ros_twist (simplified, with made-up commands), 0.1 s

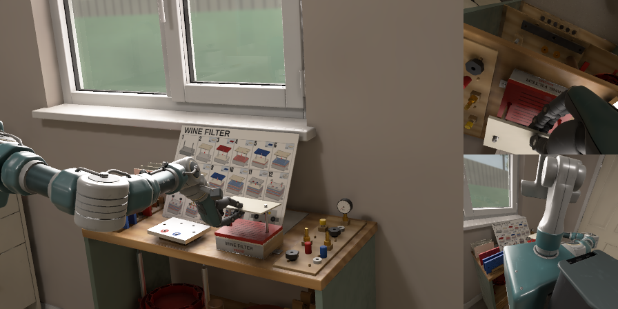R 605 -301 130, 97 14 -20, -21 9 -97, 0, tips 15 39 124, 24 52 126, 7 54 125, -10 43 56, -22 42 51. Base. Camera -225 -1524 701, 54 80 -27, 82 -57 -7

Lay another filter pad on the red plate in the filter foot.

twist: {linear: {x: 0.000, y: 0.000, z: 0.000}, angular: {x: 0.00, y: 0.00, z: 0.00}}
gripper: {position: 0.000}
thumb: {thumb_x: 0.000, thumb_y: 0.000, thumb_z: 0.000}
index: {index_x: 0.000, index_y: 0.000, index_z: 0.000}
middle: {middle_x: 0.000, middle_y: 0.000, middle_z: 0.000}
ring: {ring_x: 0.000, ring_y: 0.000, ring_z: 0.000}
little: {little_x: 0.000, little_y: 0.000, little_z: 0.000}
cmd_vel: {linear: {x: 0.000, y: 0.000}, angular: {z: 0.00}}
